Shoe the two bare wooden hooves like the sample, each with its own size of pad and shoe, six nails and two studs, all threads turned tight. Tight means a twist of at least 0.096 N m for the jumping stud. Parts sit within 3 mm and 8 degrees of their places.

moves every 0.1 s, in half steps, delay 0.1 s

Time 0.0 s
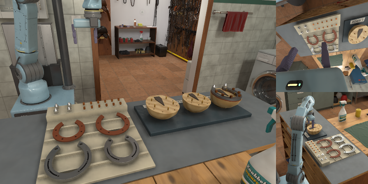C526 R453541452500600501595499531072e376492477

hold
B500502500
B500509500
B500517500
B500526500
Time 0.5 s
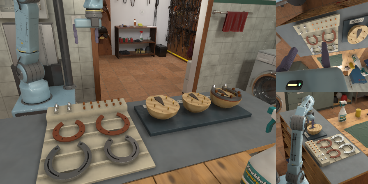C526 R456541453500600501595499531072e379492478

B500534500
B500542500
B500548500
B500554500
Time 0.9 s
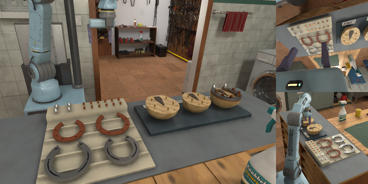C526 R473540459500600501595499531072e396492483

B499559500
B499561500
B500565500
B500566500
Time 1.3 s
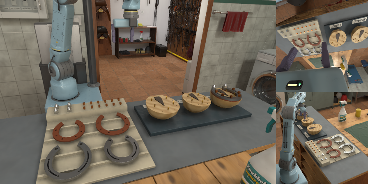C526 R499541468500600501595500531072e421492492

B500567500
B500567500
B500564500
B500562500
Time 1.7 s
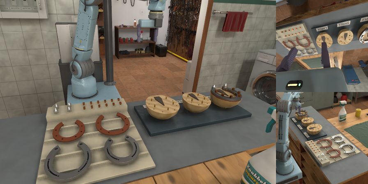C526 R527540477500600501595499531072e449492501

B499558500
B499553500
B500547500
B500540500
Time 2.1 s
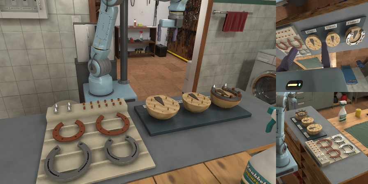C526 R549541485500600501595500531072e472492509

B500533500
B500525500
B500517500
B500509500
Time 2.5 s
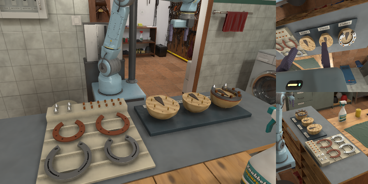C526 R560541488500600501595500531072e483492513

hold
hold
hold
hold
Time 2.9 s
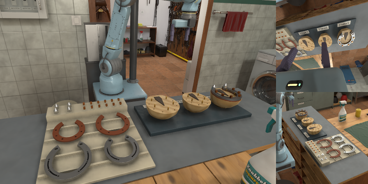C526 R561541488500600501595500531072e483492513

R498502498500500500460
R481510485500504500500
R462520468500508500500
R444532451500512500500
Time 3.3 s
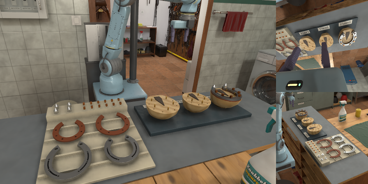C526 R557543485500600501596499529050e481491513

R431540437500514500500
R425542434500516500500
R425542436500516500500
R425544436500516502500
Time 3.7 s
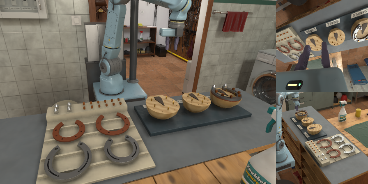C526 R541552471501600501599499517032e474490514

R425542436500516502500
R425544434498516500500
R425544434498516500500
R427542435500516502500
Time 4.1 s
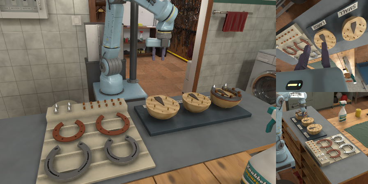C526 R525562456501600500600499505032e471490513

R427542435500516500500
R423544434500516500500
R425542436500516500500
R427544435500514502500
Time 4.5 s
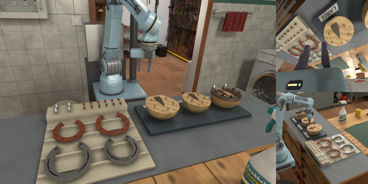C526 R509571441501600501600499493032e471491507

R427542435498514502500
R425544436498516500500
R425544436500516500500
R425542436500516500500
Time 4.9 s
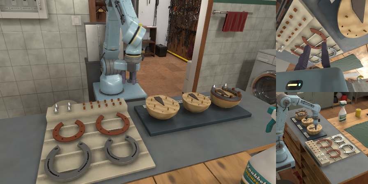C526 R493581427500600501598500481032e471493496

R425542434500516500500
R427542435500516500500
R427544433498516502500
R427544435498516502500
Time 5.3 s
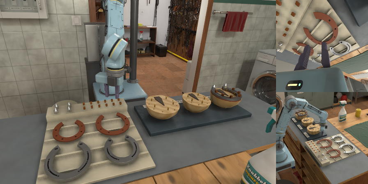C526 R476591412500600500595500470032e470499482

R427542437500516500500
R427544435500516500500
R427542437498516500500
R427544437498516500500
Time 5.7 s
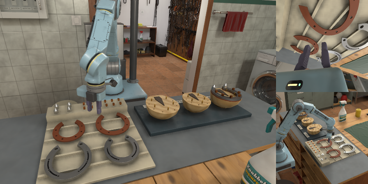C526 R460600398500600500591500458032e466507467

R433540441500514500500
R456532460500510500500
R477524479
R490514492498502500500
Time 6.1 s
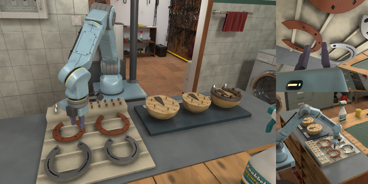C526 R450607388500600500587500451032e462515457

R496508494
R500502498
R500502500
hold
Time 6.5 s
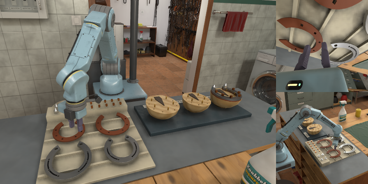C526 R449609388500600500587500451032e462516456

hold
hold
R504520496
R506540494
R504540496
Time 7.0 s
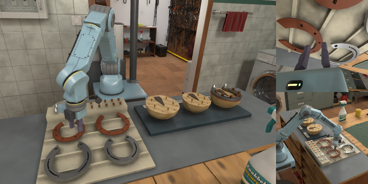C526 R449612387500600500587500451032e462518454

R500528500500500500468
R498514502
R496506502
hold
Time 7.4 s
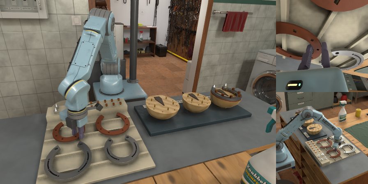C526 R449617387500600500587500451023e462519452

hold
hold
hold
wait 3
R508478504
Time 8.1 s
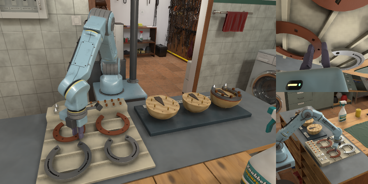C526 R449617387500600500587500451022e462519452

R520456507
R553450517
R581462524
R598466529
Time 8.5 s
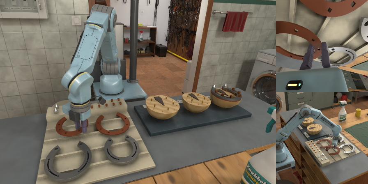C526 R457609390501600500587499451022e467513459

R598470531
R600470531
R600470531
R600470531
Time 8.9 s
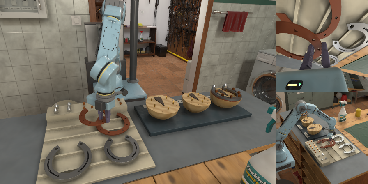C526 R479602397500600500587500451022e477508467

R600472531
R600472531
R600474531
R602480531
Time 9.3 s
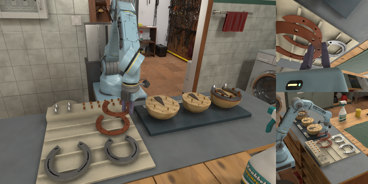C526 R501595404500600500587500451022e485506474

R602486531
R604492531
R602498531
R604500533
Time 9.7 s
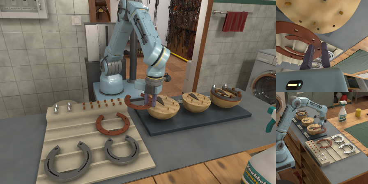C526 R523593411500600500587500451022e495507478

R604500533
R606500533
R604500531
R604500533
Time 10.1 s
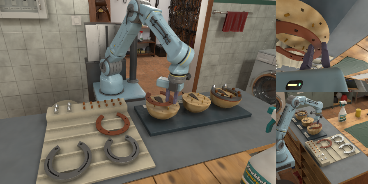C526 R546593419500600501587500451022e505511481

R600502531
R602502531
R602502531
R600500531
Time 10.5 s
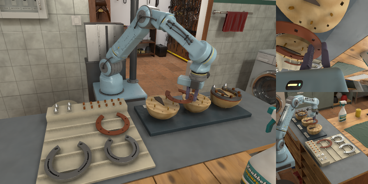C526 R569593426500600501587500451022e517518482

R594502530
R567506523
R537510512
R518506505
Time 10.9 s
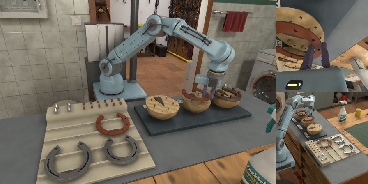C526 R586594432500600501587500451022e526526483

R508504502
hold
hold
R500500500
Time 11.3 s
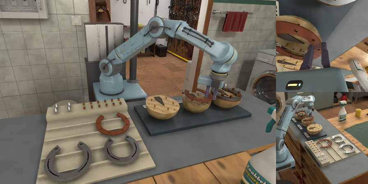C526 R588594433500600501587500451022e527526483

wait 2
R496508504
R494514508
R496516506
R498516502
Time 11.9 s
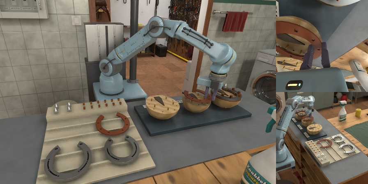C526 R587597434500600501587500451022e526526484

R500518500
R500518502
R500512500
hold
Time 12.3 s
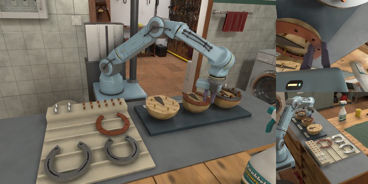C526 R587600434500600501587500451022e527527483

hold
R500500500500498500510
R500500500500498500508
hold
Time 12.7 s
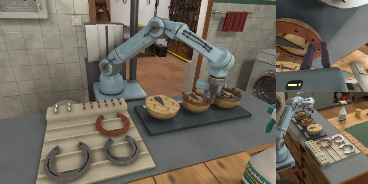C526 R587600434500600501588500452030e527527483

hold
R502500500
R504496498
R502486498
R500474498
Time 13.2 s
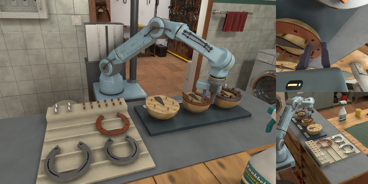C526 R587600434500600501588500452030e527527483

R488468497500500500503
R467472490
R441480479
R416490470
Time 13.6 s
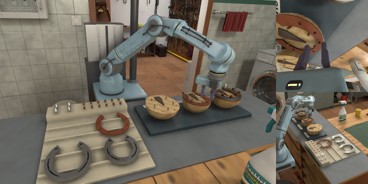C526 R582594432500600501588500452033e522522483

R404498465
R398498463
R400498465
R398498465
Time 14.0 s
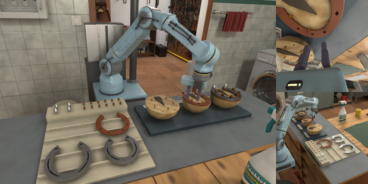C526 R561593424500600501588500452033e510513481

R400500465
R400500465
R398500463
R402500465
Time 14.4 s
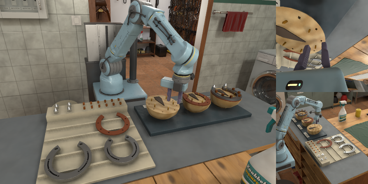C526 R539593416501600501588500452033e499509479

R398504465500502502500
R400510465
R404522465
R408536468
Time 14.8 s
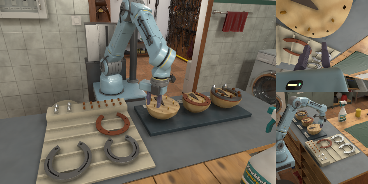C526 R517595408500600500587500451033e490508474

R412546470
R414550468
R431544475
R459532486
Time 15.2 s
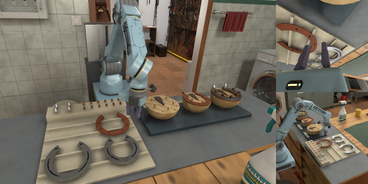C526 R498604400500600501587500451033e484511467

R482522493
R492512496
hold
R500502500
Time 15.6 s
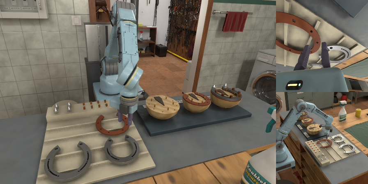C526 R494609399500600500587500451033e484512465

hold
hold
hold
hold
R498520502
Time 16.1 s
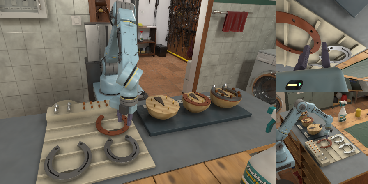C526 R494609399500600500587500451033e484512465

R498540504
R498540502
R498526502498500500467
R496514502
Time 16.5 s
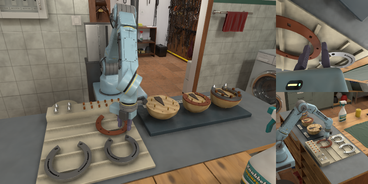C526 R494616399500600500587500451033e484514462

R496506502
hold
R498502500
hold
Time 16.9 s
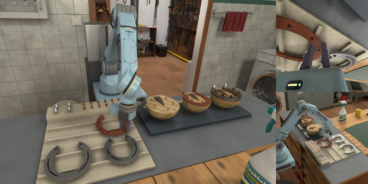C526 R493617400500600500587500451022e484514462

hold
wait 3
R502474502
R510446504
R528424509
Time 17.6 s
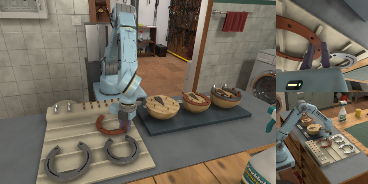C526 R493613400500600500587500451022e484512465

R551416516
R567420521
R579432524
R591458528
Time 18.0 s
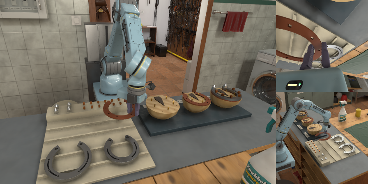C526 R505596404500600499587500451022e488507475

R598480531
R602494533
R604500535
R602502533
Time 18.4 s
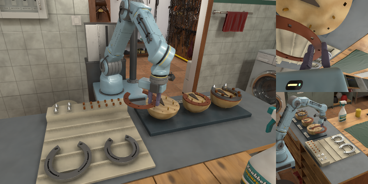C526 R527591411499600500587500451022e497508479

R594500532
R567504523500498500500
R541508514
R520508505
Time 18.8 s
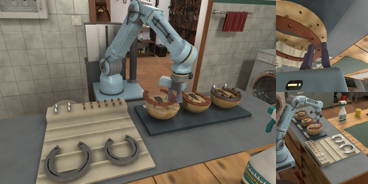C526 R544592417499600500587501452022e504510480

R508504502
R502500500
R500500500
hold
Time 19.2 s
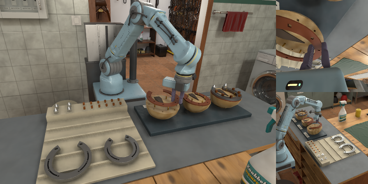C526 R546593418499600500588500452022e504511480

R500500500
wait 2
R500512500
R502524498
R502524498
R500520500
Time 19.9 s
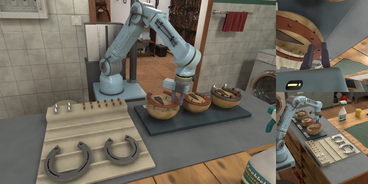C526 R547596418499600500588501452022e506512479

R500520502
R500520500
R500512500
hold
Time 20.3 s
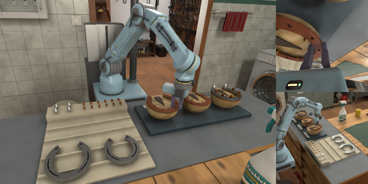C526 R547600418499600500588501452022e506513478

hold
R500500500500500500510
R500500500500500500508
hold
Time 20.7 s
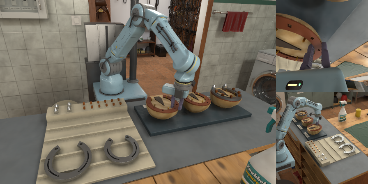C526 R547600418500600500588500452029e506513478

hold
R500498500
R502496498
R504486498
R502474498
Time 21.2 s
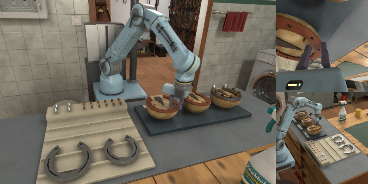C526 R547600418499600500588501452030e506513478

R494470494500496500503
R483474485500490500500
R469484471500482500500
R452492456500472500500
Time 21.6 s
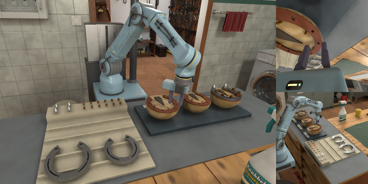C526 R545594415499600500590500457033e503512477

R441500447502466500500
R437508443502464500500
R439514445500464500500
R441520449500464500500
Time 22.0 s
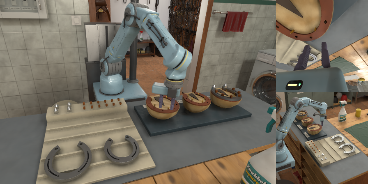C526 R532594403500600500598500481033e496514469

R444524451500464500500
R441528447500464500500
R441530447500466500500
R439530445500466500500
